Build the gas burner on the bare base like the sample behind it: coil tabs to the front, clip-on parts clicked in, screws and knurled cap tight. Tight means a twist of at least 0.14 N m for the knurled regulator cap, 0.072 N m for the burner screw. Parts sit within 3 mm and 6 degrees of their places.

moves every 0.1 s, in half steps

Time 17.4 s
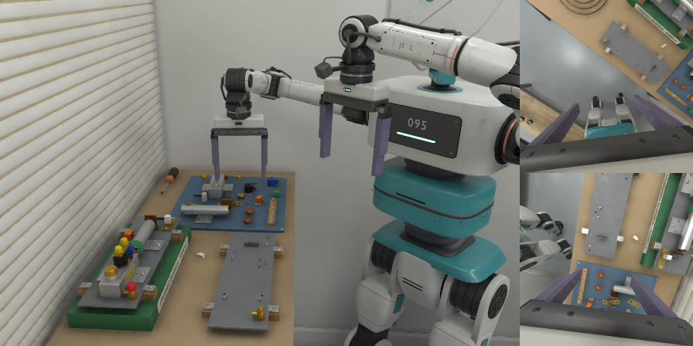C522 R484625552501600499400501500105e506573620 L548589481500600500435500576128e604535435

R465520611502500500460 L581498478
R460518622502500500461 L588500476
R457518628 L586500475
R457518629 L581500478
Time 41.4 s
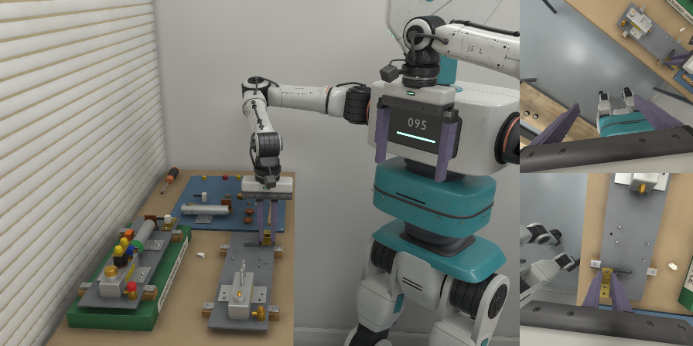C522 R503660528500600501400500507020e496576600 L575589474500600500435500576128e627536421

hold
hold
hold
R500500498499500498500
R500504498
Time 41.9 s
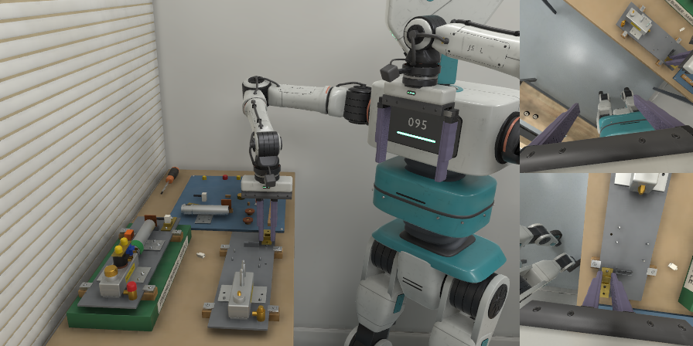C522 R503660527501600500400501507020e496576601 L575589474500600500435500576128e627535421

R500508500
R500508500
R500510500
R500512500
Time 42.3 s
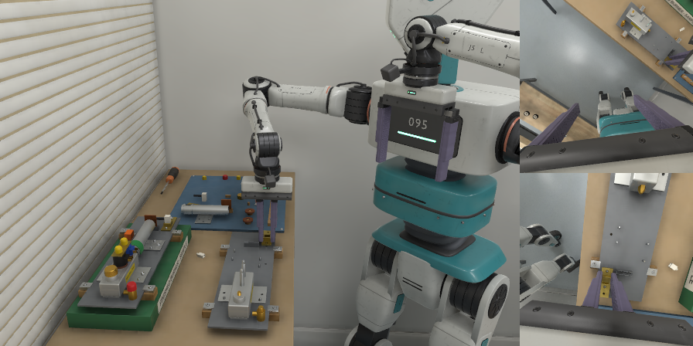C522 R503660527500600499400500507019e496576601 L575589474500600500435500576128e627535421

R500514500
hold
hold
R500504500
R502496500
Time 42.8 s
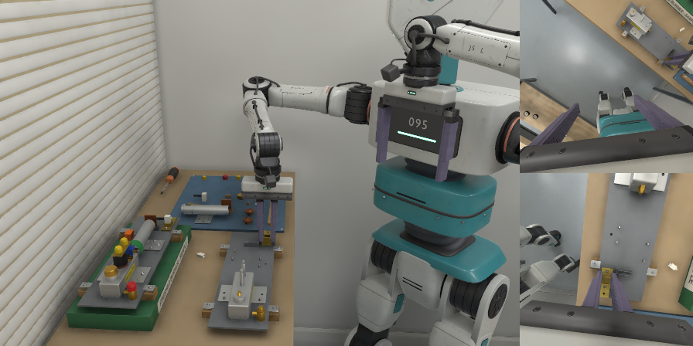C522 R503660527500600500400500507020e496576601 L575589474500600500435500576128e627536421

R502494500
hold
hold
hold
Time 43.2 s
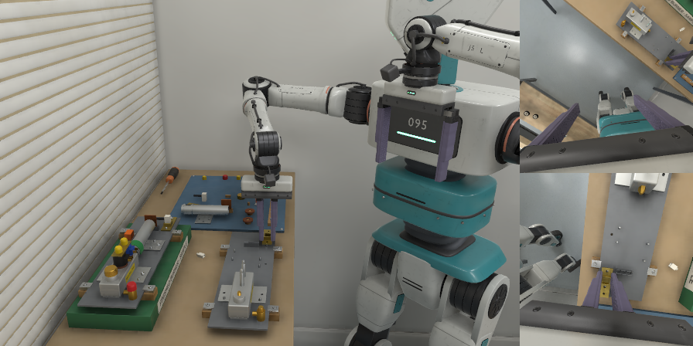C522 R503659527501600500400501507020e496576601 L575589474500600500435500576128e627535421

R498500501500498502500
R498500501
R498504501
R500508500502500500500
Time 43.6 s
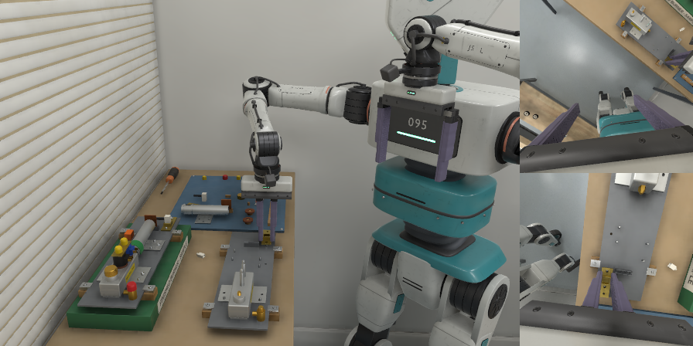C522 R503660528500600500400500506020e496576601 L575589474500600500435500576128e627535421

R500508500
R500508500
R500512500
R500514500
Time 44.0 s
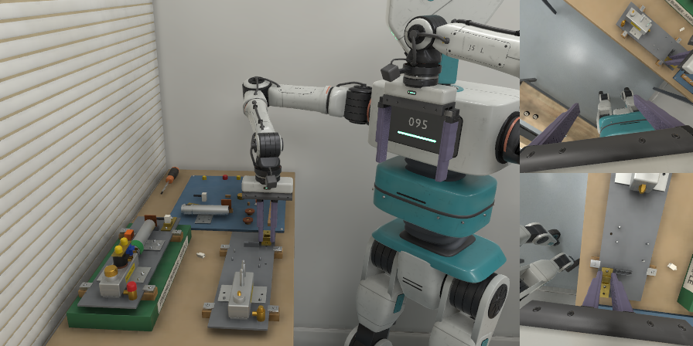C522 R503660528498600500400499506020e496576600 L575589474500600500435500576128e627535421

hold
hold
R500504500
R500496500
R500494500
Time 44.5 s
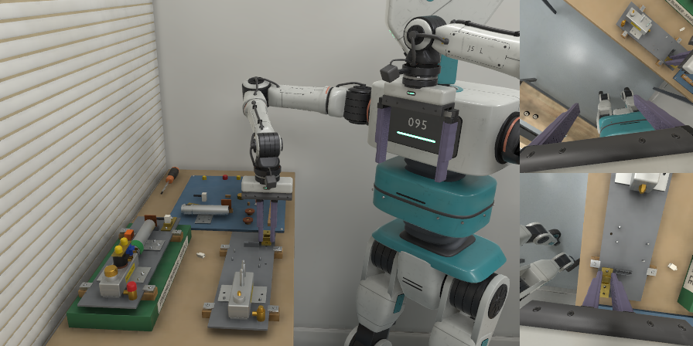C522 R503660528500600500400500506020e496576600 L575589474500600500435500576128e627536421

hold
hold
hold
hold
R502502500498500500500
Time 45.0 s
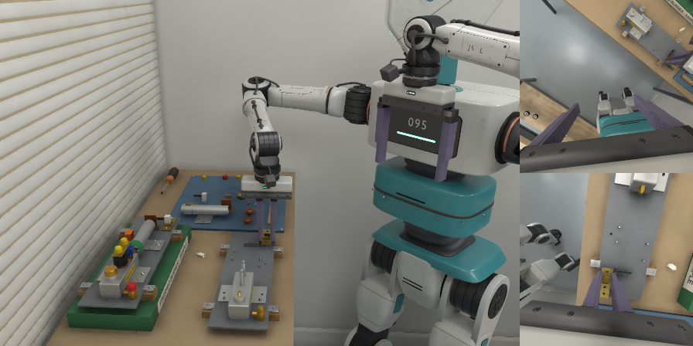C522 R503660528500600500400500506020e496576601 L575589474500600500435500576128e627535421

hold
R502504500
hold
hold
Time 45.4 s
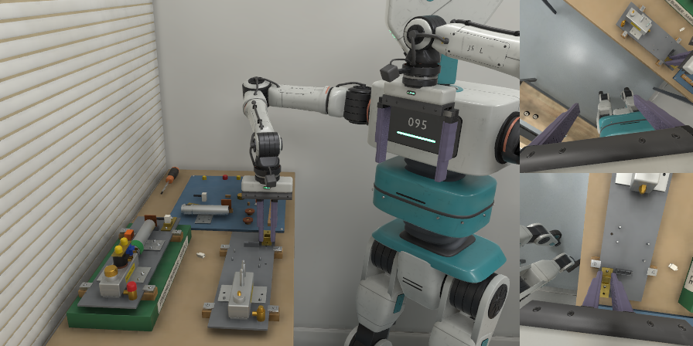C522 R503660528500600499400500506020e496576601 L575589474500600500435500576128e627535421

hold
R500500500500500498509
hold
hold
hold
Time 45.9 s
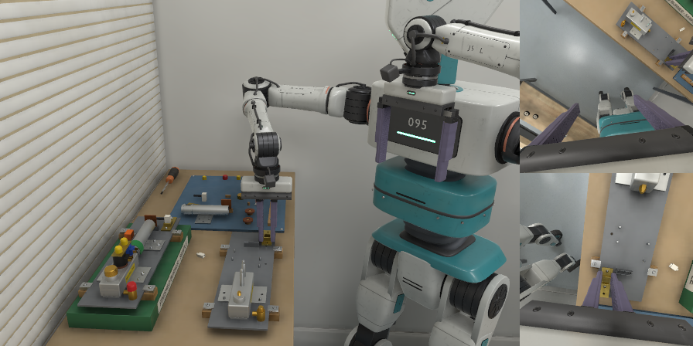C522 R503660528501600500400501506020e496576601 L575589474500600500435500576128e627535421

R500500502
R501500506500500500509
R500500508
R502500511
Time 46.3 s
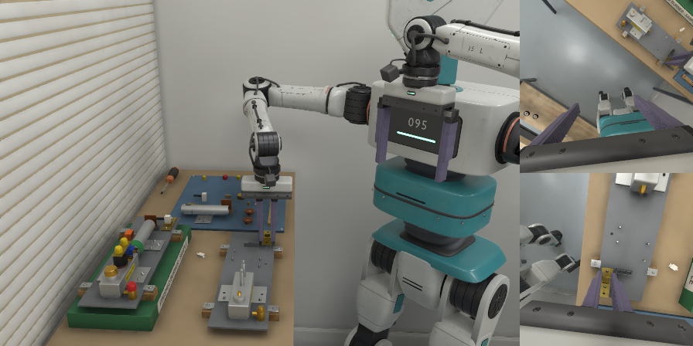C522 R503660528500600499400500506020e496576602 L575589474500600500435500576128e627535421

R501502513502500500509
R500504510
hold
R501502504
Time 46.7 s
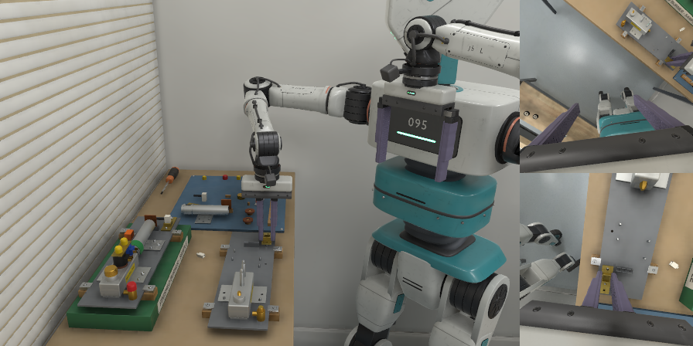C522 R503660529500600499400500506020e497577603 L575589474500600500435500576128e627535421

hold
hold
R501504504
R501506504
R501508504e499496494
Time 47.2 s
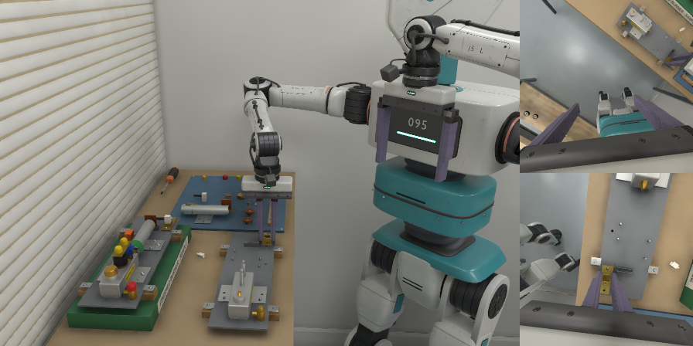C522 R503661530500600499400500506020e497577603 L575589474500600500435500576128e627535421

R500506502
R500504500
R500504500
hold
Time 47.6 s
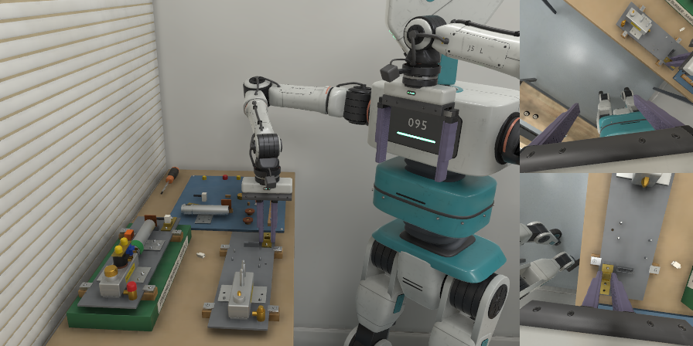C522 R503662530500600500400500506020e497576603 L575589474500600500435500576128e627536421

hold
R500504500500500500510
R500504500500500500507
hold
R500502500
hold
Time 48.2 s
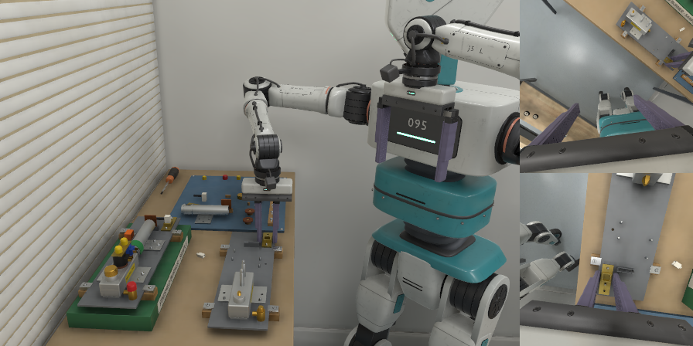C522 R503662530500600500400500506027e497576603 L575589474500600500435500576128e627536421

hold
hold
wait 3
R500480502500496500500
R494460509500490500500
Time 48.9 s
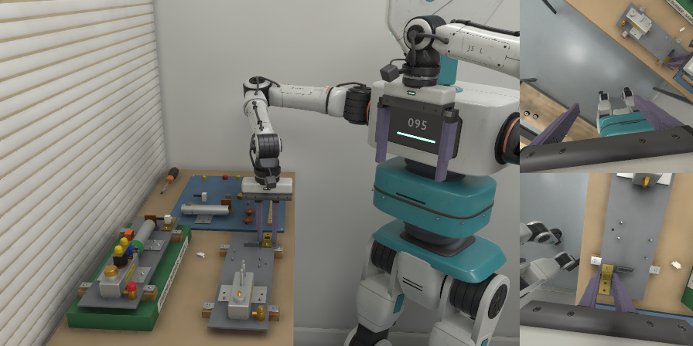C522 R503661530500600499400500505027e497576603 L575589474500600500435500576128e627536421

R482452533500472500500
R465454561500450500500
R451462585500432500500
R442472597502418500500
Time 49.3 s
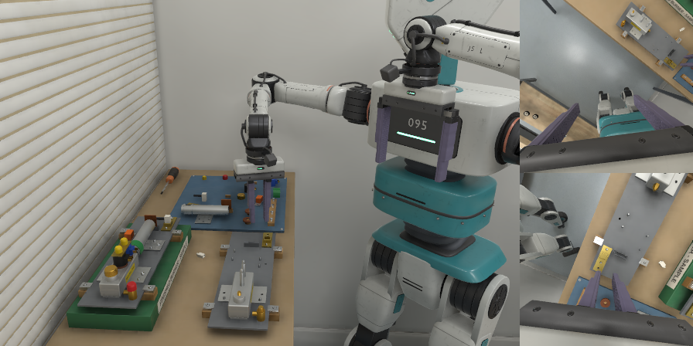C522 R496651542500600499404500471027e504576617 L575589474500600500435500576128e627536421

R439478601502412500500
R441482601502410500500
R440484603502410500500
R440486603502410500500
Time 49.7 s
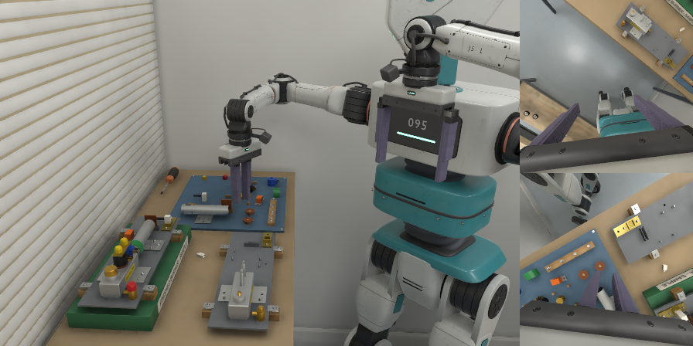C522 R483646564501600499442500419027e516579631 L575589474500600500435500576128e627536421

R447496594502422500500
R454506580501438502500
R467518554501456502500e520510513
R478526530500472500500e509510504
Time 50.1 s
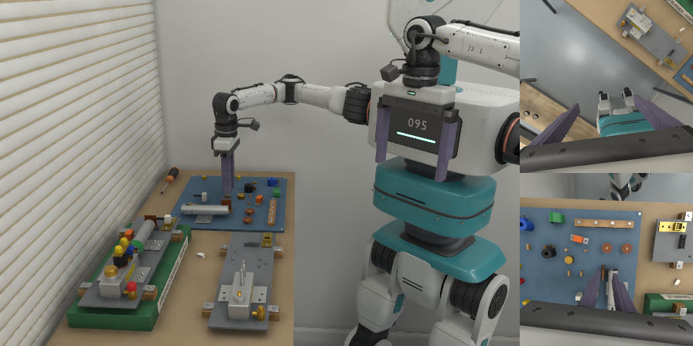C522 R473647581500600500485500401027e523582637 L575589474500600500435500576128e627536421

R490526514500486500500
R497520505
R500514500
R500506498
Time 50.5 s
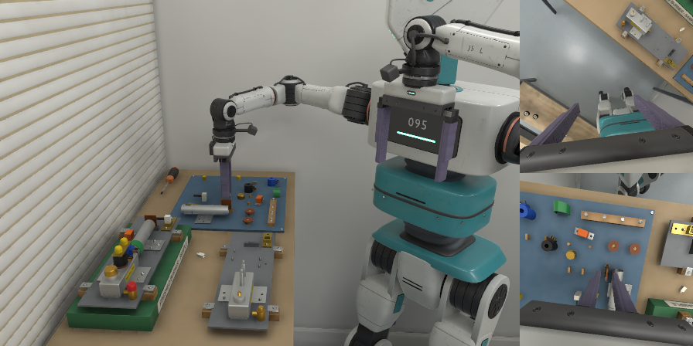C522 R472652583501600500492500400027e524582637 L575589474500600500435500576128e627535421

hold
hold
R500500500500500500488
hold
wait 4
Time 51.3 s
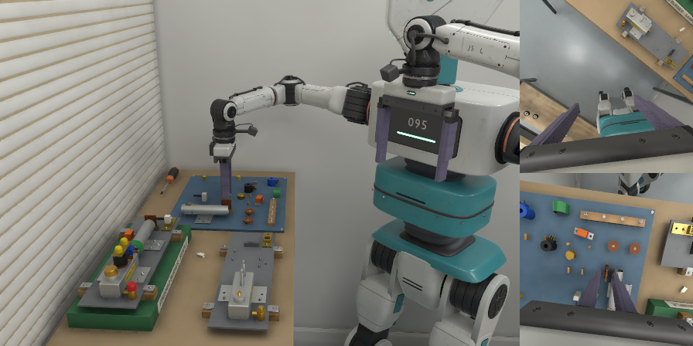C522 R472652583501600500491500400027e524582637 L575589474500600500435500576128e627536421

hold
hold
R500502500
R496510499500498500500
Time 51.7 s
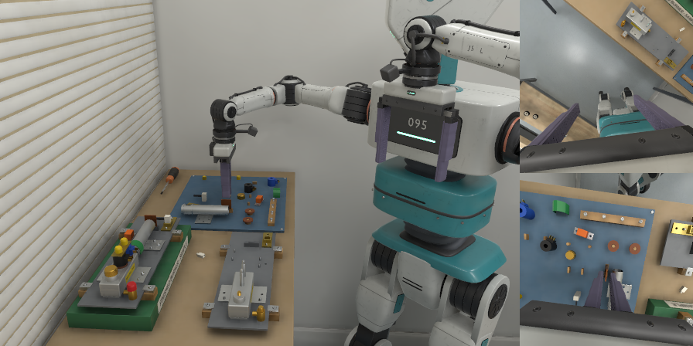C522 R472652582501600500492500400015e524582637 L575589474500600500435500576128e627535421

R494520501502496500500
R496524501502496500500
R498522500
R500514500
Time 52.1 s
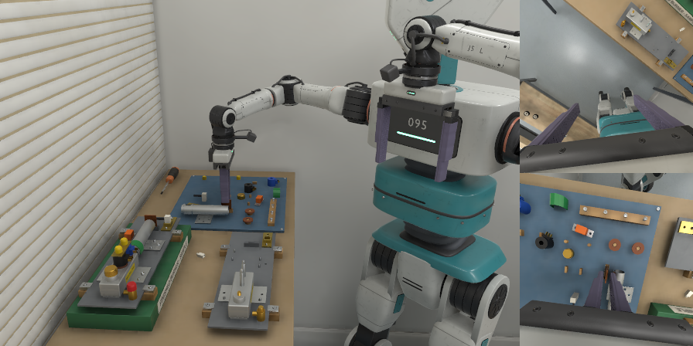C522 R471657582500600501494501400015e522582636 L575589474500600500435500576128e627535421

R500508500
R500506500
hold
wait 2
R502498500500500500485
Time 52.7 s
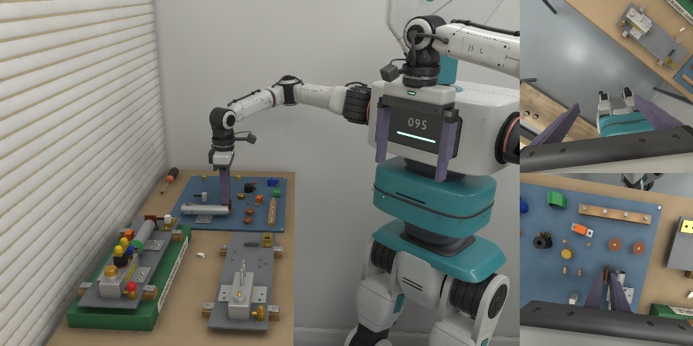C522 R471658582500600501494501400015e522582636 L575589474500600500435500576128e627535421

hold
R500500500
hold
hold
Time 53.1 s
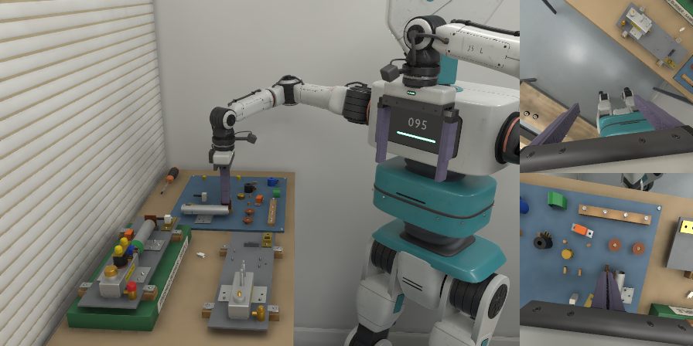C522 R471658582500600501494501400002e523582636 L575589474500600500435500576128e627535421

hold
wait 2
R500478500
R500454498
R507432481
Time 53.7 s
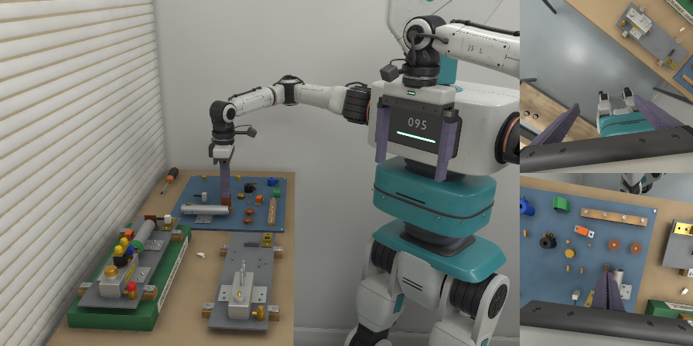C522 R472651582500600500494500400002e523582637 L575589474500600500435500576128e627536421

R514426458500498500500
R527444422
R540470392500498500500
R546488377
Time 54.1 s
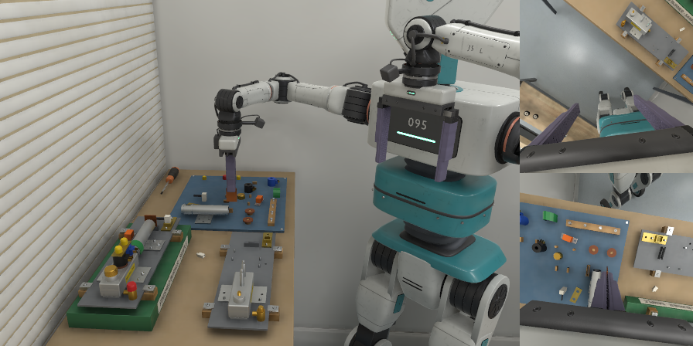C522 R478641564499600501495501400002e516579631 L575589474500600500435500576128e627535421

R547498373498496500500
R547502373e437472419
R546502377499498498500e439470409
R541508390498498500500e451472412
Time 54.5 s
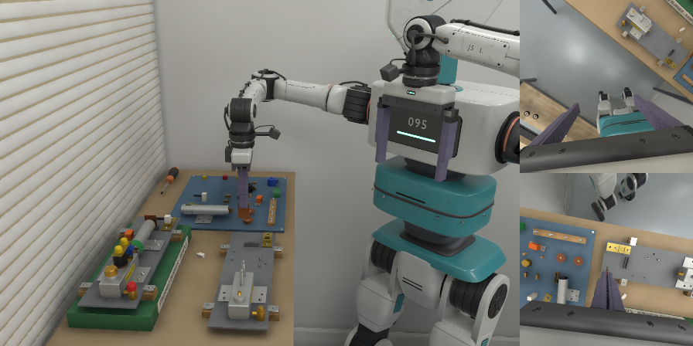C522 R488641537500600501497501400002e502573613 L575589474500600500435500576128e627535421

R534518409498498500500
R521524439
R511530464
R506528485
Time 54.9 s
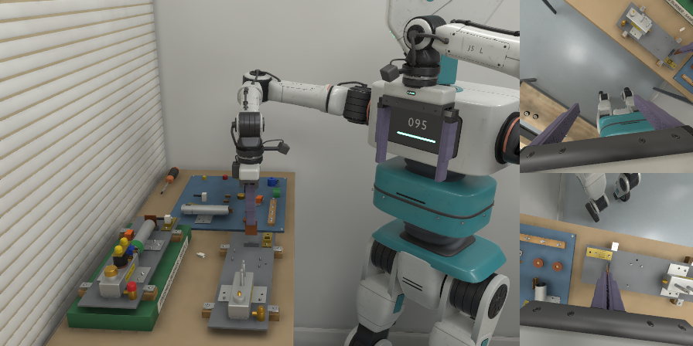C522 R493647525500600501498501400002e496571600 L575589474500600500435500576128e627535421

R501522496
R500514502
R498506501
R500502500
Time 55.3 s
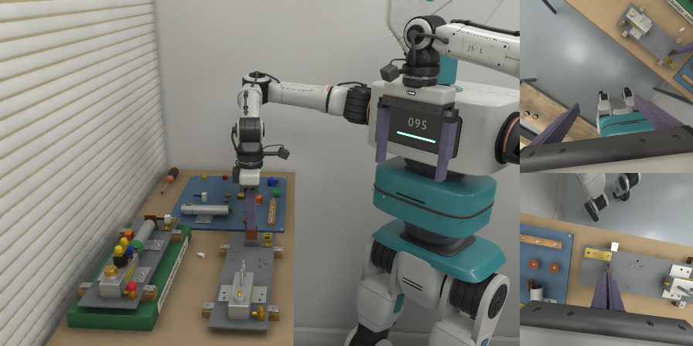C522 R493650525500600500498500400002e495572599 L575589474500600500435500576128e627535421

hold
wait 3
R500504500500504500500
R500510500500508500500
R500510500500506500500
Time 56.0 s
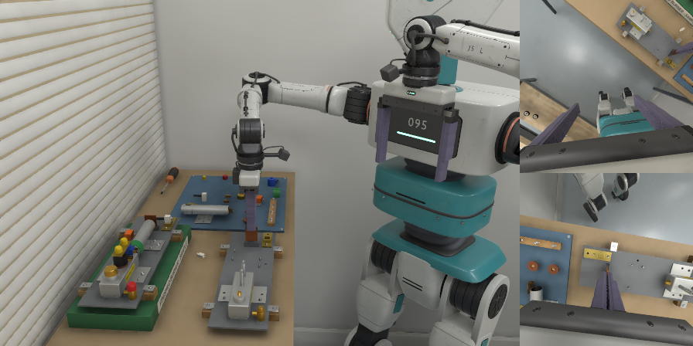C522 R493651525500600500495500400002e495573599 L575589474500600500435500576128e627536421

R500508500
R500508498
R500510498
R500510500
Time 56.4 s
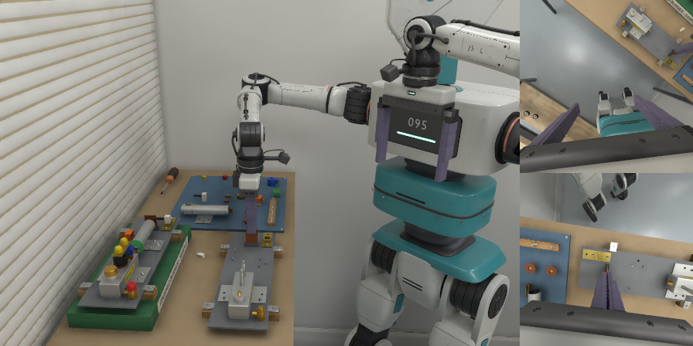C522 R493653524500600500494500400002e495573599 L575589474500600500435500576128e627536421

R500510502
R500508502
R500506500
hold
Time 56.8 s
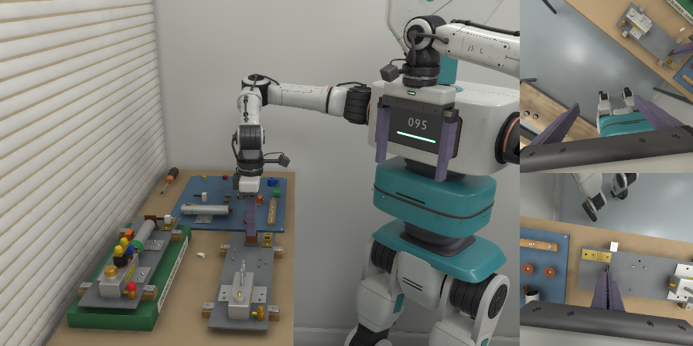C522 R493654525500600500494500400002e495574599 L575589474500600500435500576128e627535421

hold
R500502500500500500539
hold
hold
hold
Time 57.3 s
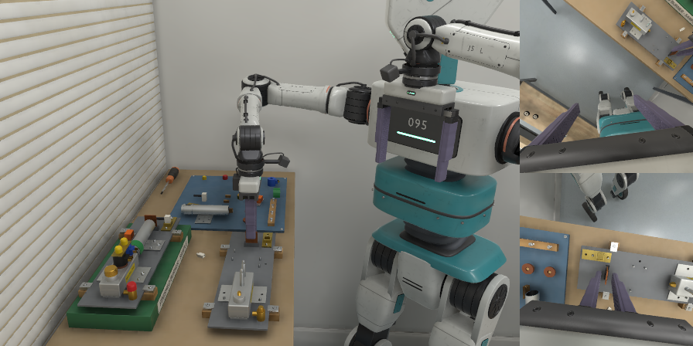C522 R493655525500600500494500400036e495574599 L575589474500600500435500576128e627536421

hold
hold
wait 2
R498480501500508500500
R494460507500520500500
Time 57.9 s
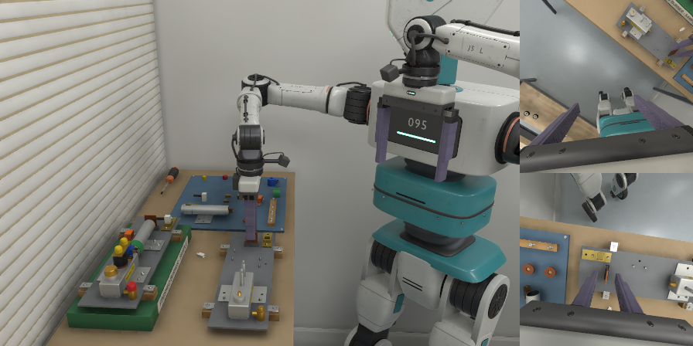C522 R493653525500600500492500400041e495574599 L575589474500600500435500576128e627536421

R482458524500546500500
R469466544500572500500
R460478556500590500500e521498548
R455488561500598500500e525500551
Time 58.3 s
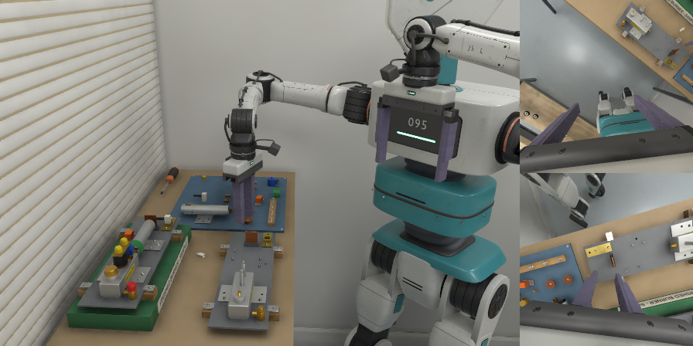C522 R487646533500600500446500416041e499573607 L575589474500600500435500576128e627535421

R457496560500602500500e523504542
R459498558500604498500
R457500558502604499500
R460502556502602500500
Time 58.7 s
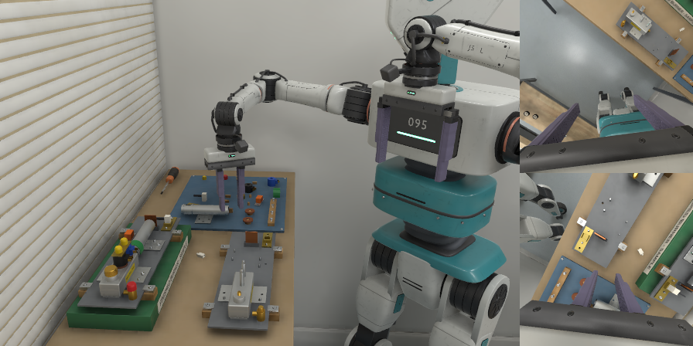C522 R477645546501600500402501478041e504574616 L575589474500600500435500576128e627535421

R460500554502602500500
R460500554500604500500
R458500554500604500500
R458502556502602500500
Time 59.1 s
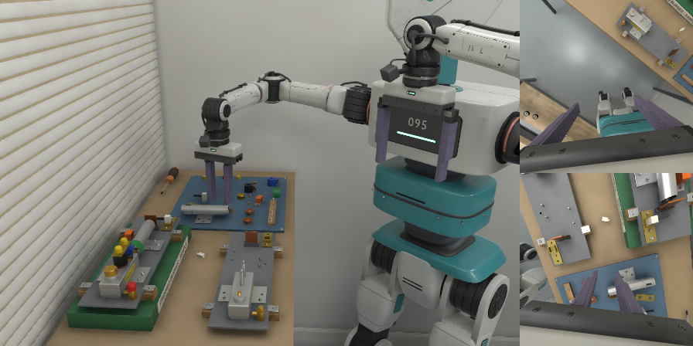C522 R468645558500600499415501553041e508576622 L575589474500600500435500576128e627535421

R457504560502602500500
R457508560500600500500
R460512556500590500500
R466518547502576500500
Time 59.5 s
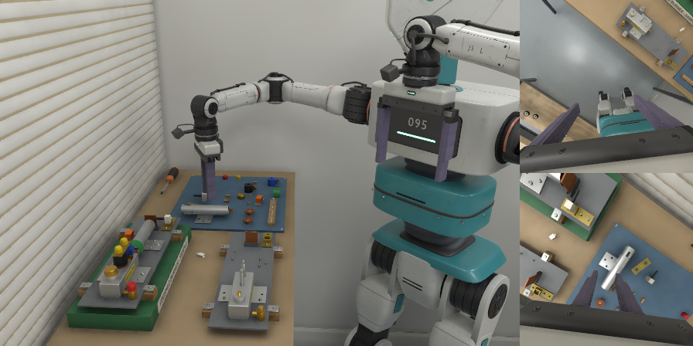C522 R459647570501600499472501596041e510578625 L575589474500600500435500576128e627535421

R476524533501558502500
R485528519501542502500
R493524511500522500500
R498520501500506500500
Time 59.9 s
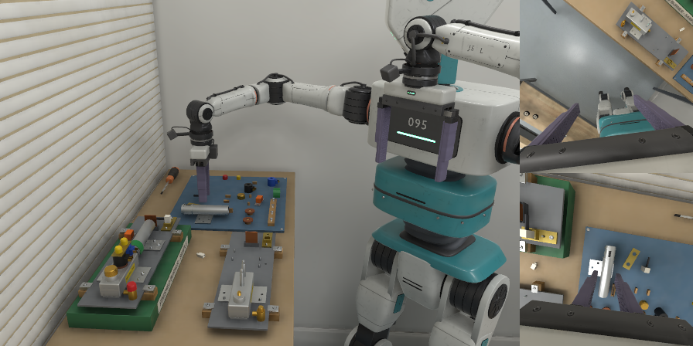C522 R456652575500600500505500600041e511578626 L575589474500600500435500576128e627535421

R500514498
R500506498
R500502500
hold
hold
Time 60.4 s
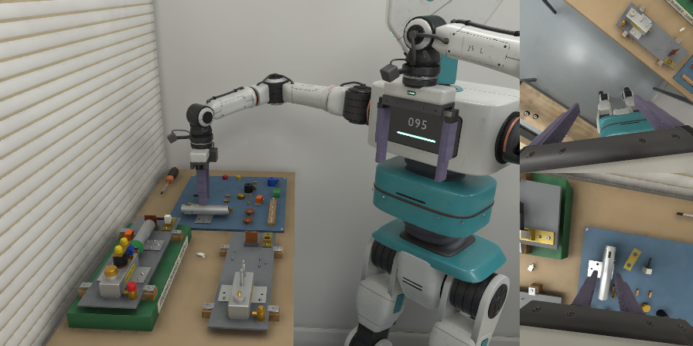C522 R455654575500600500505500600041e511578626 L575589474500600500435500576128e627535421

hold
R502510500
R502522500
R500530500
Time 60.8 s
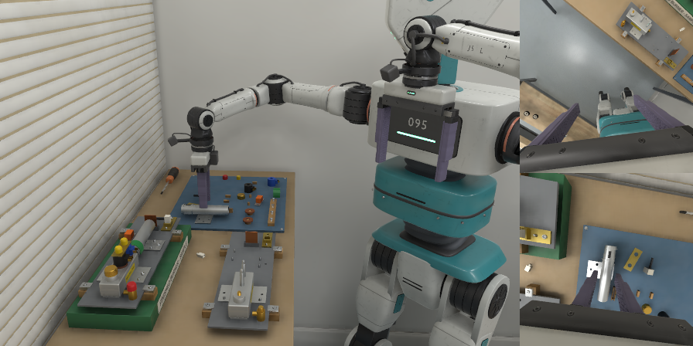C522 R456657575500600500505500600041e511579626 L575589474500600500435500576128e627535421

R500532500
R500528500
R500522502
R500514500
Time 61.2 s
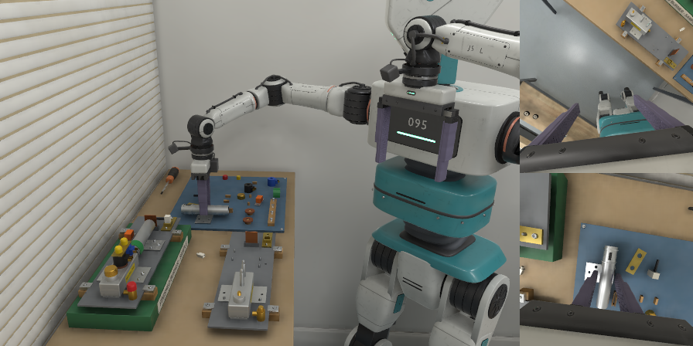C522 R456663576500600500505500600041e510579625 L575589474500600500435500576128e627535421

R500510500
hold
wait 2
R500500500500500500460
hold
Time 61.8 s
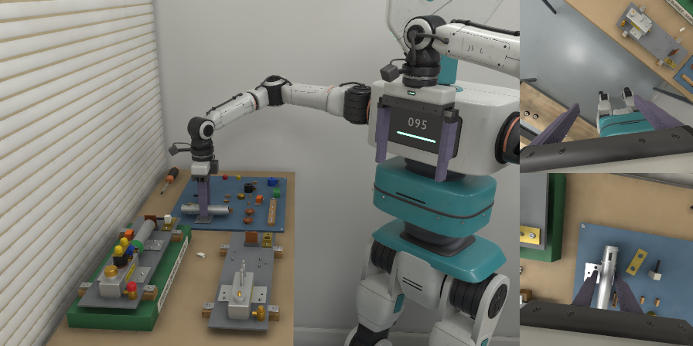C522 R456664575500600500505500600041e510579625 L575589474500600500435500576128e627535421

hold
hold
hold
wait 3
R500478500
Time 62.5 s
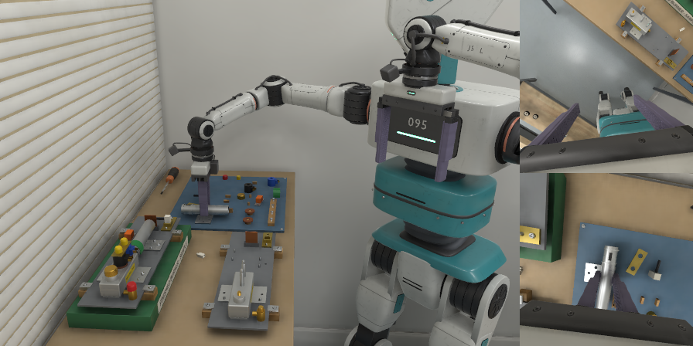C522 R456664575500600500505500600029e510579625 L575589474500600500435500576128e627535421

R500452500
R500422500
R503404497500498500500
R512402474500486500500
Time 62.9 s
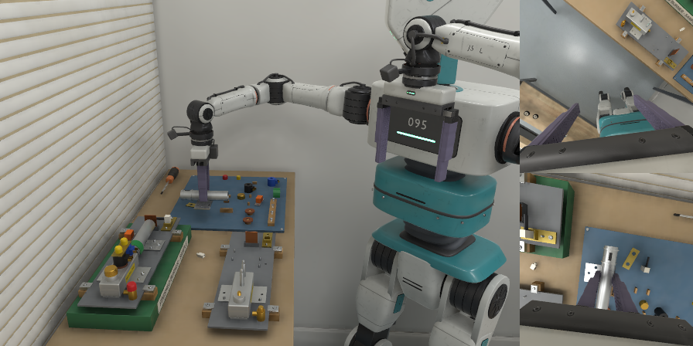C522 R456649575500600500504500600029e511578626 L575589474500600500435500576128e627535421

R525412448500470500500
R538442417500452500500
R552474395500440500500
R557494384500430498500e463486448
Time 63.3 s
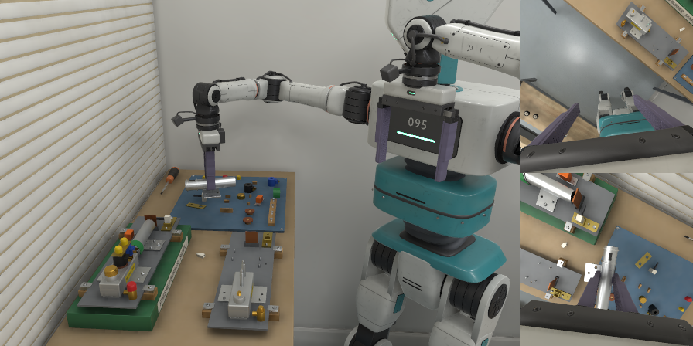C522 R464636559499600500472500596029e507576621 L575589474500600500435500576128e627535421

R557500384500426498500e461484441
R557502384498424500500e461482431
R559504384498424500500
R557502384498424500500
